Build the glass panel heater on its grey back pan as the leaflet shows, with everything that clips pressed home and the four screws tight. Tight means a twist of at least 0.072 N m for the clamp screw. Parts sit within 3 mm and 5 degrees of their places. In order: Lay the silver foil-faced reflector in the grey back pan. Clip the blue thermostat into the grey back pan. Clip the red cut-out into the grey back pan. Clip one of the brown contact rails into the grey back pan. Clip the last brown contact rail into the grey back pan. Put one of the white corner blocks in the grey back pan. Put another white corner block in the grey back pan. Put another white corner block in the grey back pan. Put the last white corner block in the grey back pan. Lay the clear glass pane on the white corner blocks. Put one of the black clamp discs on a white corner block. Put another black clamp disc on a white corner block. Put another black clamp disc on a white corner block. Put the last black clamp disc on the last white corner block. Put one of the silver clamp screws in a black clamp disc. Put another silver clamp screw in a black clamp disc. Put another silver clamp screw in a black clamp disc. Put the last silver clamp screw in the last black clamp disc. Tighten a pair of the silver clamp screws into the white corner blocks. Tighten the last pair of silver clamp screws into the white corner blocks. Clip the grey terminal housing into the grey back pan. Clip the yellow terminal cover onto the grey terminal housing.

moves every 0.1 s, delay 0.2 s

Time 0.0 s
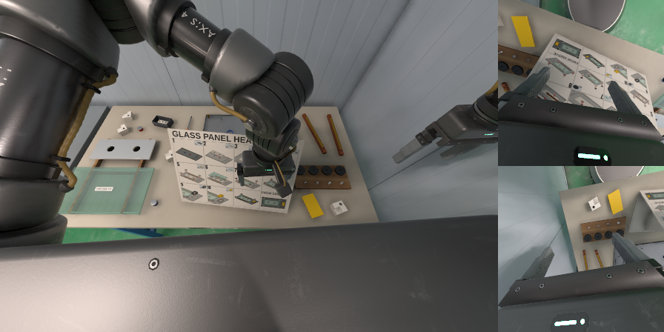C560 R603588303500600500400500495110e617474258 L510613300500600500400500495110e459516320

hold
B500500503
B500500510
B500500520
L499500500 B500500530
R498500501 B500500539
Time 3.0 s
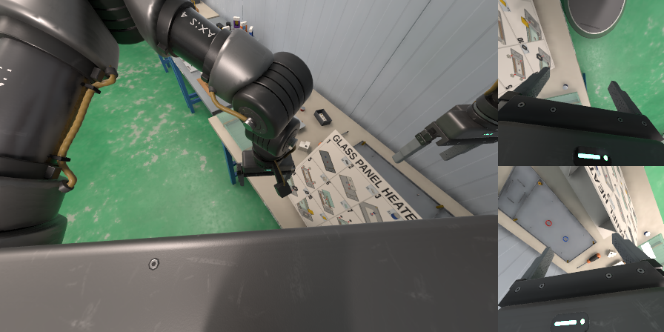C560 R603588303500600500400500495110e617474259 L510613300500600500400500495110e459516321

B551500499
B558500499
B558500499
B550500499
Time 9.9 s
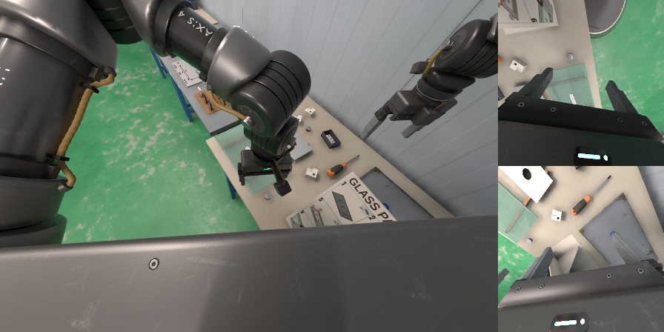C560 R594594326500600500600500503110e638512286 L508612302500600500401500488086e455515322

R475524527500514500500 L452490533500465500500
R471529532500517500500e470505540 L448489534500462500500
R469532534500518500500e468510542 L446488532500460500500
R469534535500519500500e468521543 L445487527500460500500
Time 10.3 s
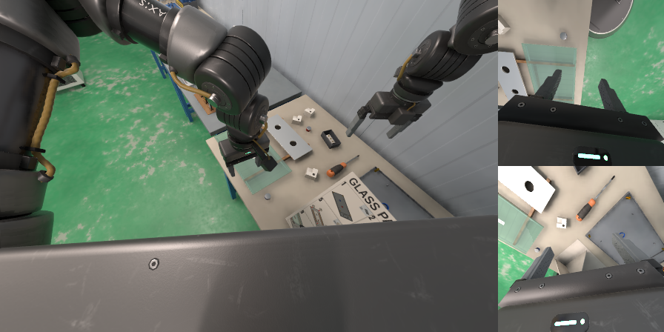C560 R587602334500600500599500488110e630513299 L493609313500600500413500450070e435514324

R468535536500520500500e468527542 L444487522500459500500
R468535536501520500500 L444488515500460500500
R468534536501520500500 L442488509500459501500e444494480
R467534536501519500500 L440488502500459501500e444492475
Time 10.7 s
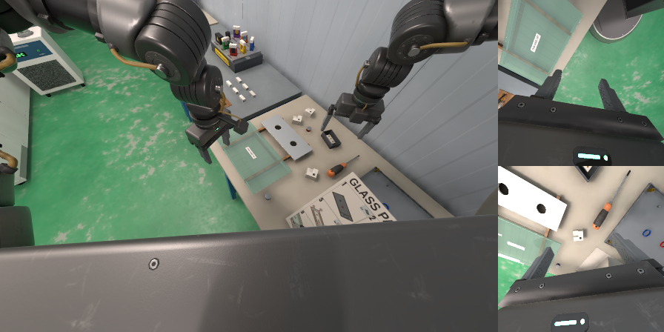C560 R576615348500600499593499464110e617522315 L472604323501600500451500413070e411513320

R467534536501519500500 L439487496500459500500e446483466
R467534537501520500500 L439487490500459500500e446485462
R468534536501520500500 L440488485500460500500e447491460
R470532535501519500500 L444489483500463501500
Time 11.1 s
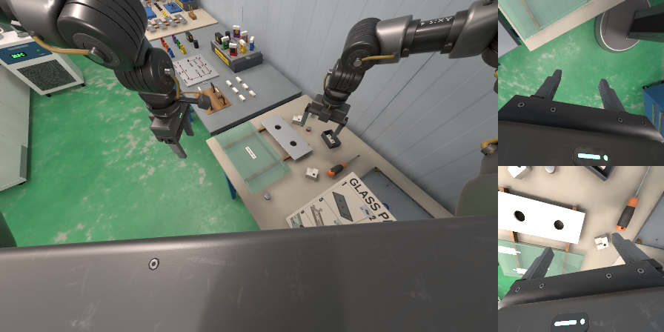C560 R563628361500600499581499441110e602532327 L449599324501600500503500400070e390508308

R471530533501518500500 L448490484500467501500e457496460
R475527530500516500500 L458491486500472500500e468493462
R479524526500513500500 L466493488499477500500e475494468
R484518520501510500500 L477495492499484500500
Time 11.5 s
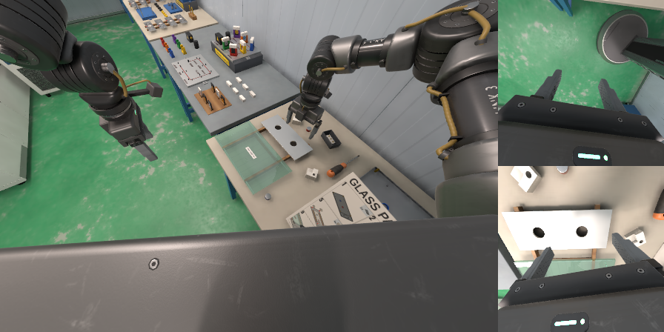C560 R552641375500600499564499423110e586543334 L428595318500600500549500413070e373507293

R488513514501508500500 L486497496500490501500
R493508509 L493498498
R497504505501503500500
R499501503
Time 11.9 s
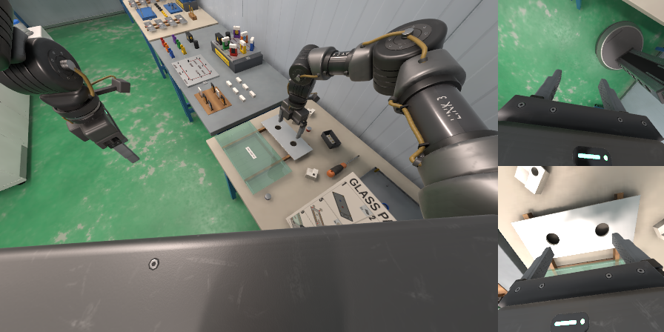C560 R546647382500600499553499415110e576550337 L420594316500600500566500425070e368507287

L501500500
hold
hold
hold
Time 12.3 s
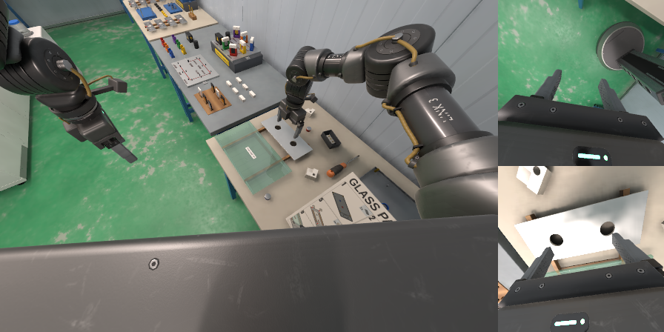C560 R545648383500600500552500415110e575550337 L419594316500600500566500425070e367507288

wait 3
R501504500
R501510500
R501519500
R501524500
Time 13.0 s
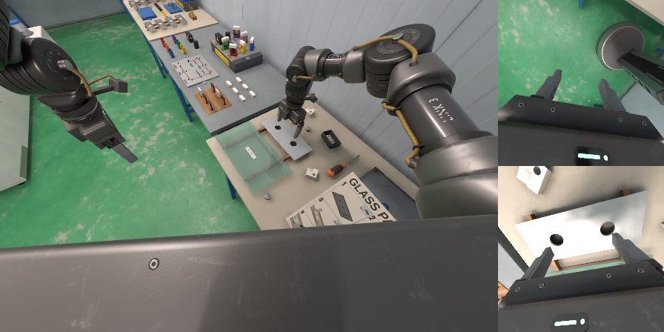C560 R545649383500600500552500415110e575551337 L419594316500600500566500425070e367507288

R501524500
R500519500500500501500
R499513500
R500509499
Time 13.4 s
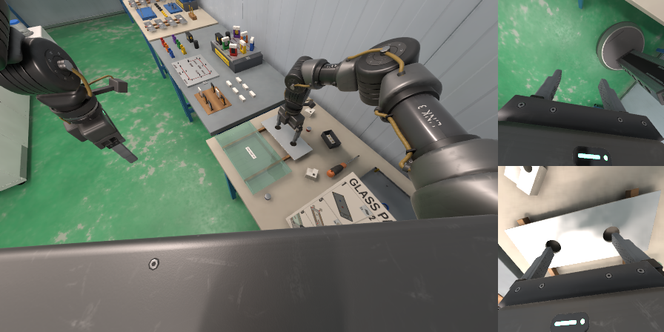C560 R546657383500600500552500415110e573558337 L419594316500600500566500425070e367507287

hold
hold
R500500500
R500500500500500500496
